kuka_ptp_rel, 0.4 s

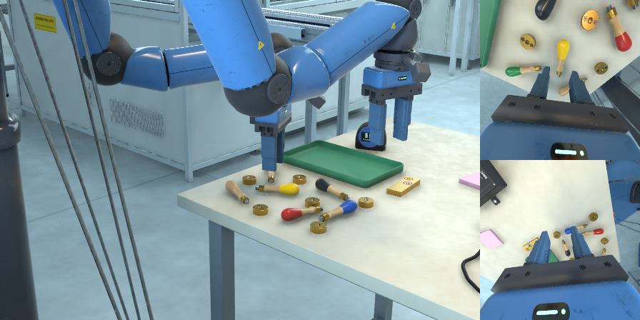R joints -4 20 91 0 -111 -78, 546 -179 977, 0 0 -100, -99 13 0, 42. L joints -21 11 85 0 -96 145, 478 65 871, 0 0 -100, -82 -57 0, 40. Torso joints 785. Camera -339 -978 1352, 54 77 -34, 82 -58 -1

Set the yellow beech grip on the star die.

R: PTP_REL {A1 -0.14, A2 -0.18, A3 0.38, A4 -0.18, A5 0.06, A6 -1.30}
L: PTP_REL {A1 -0.41, A2 0.29, A3 -1.21, A4 -0.21, A5 0.66, A6 2.07}
